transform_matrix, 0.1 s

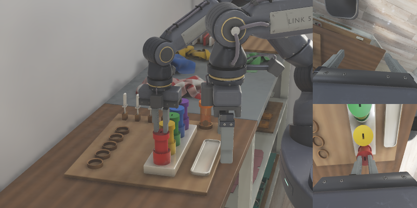R 513 -62 147, -1 0 -100, -98 20 0, 16. L 361 381 324, 0 0 -100, 0 100 0, 110. Base. Camera 416 1267 758, 8 -92 -37, -100 -7 -2
right matrix: -0.202 -0.979 -0.005 0.513 -0.979 0.202 -0.003 -0.062 0.004 0.005 -1.000 0.147; gripper: 0.016
left matrix: -1.000 0.000 -0.003 0.361 0.000 1.000 -0.002 0.381 0.003 -0.002 -1.000 0.324; gripper: 0.110
base: 0.000 0.000 0.000

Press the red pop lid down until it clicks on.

right matrix: -0.202 -0.979 -0.004 0.506 -0.979 0.202 -0.001 -0.088 0.002 0.003 -1.000 0.158
left matrix: -1.000 0.000 -0.001 0.361 0.000 1.000 -0.001 0.382 0.001 -0.001 -1.000 0.325
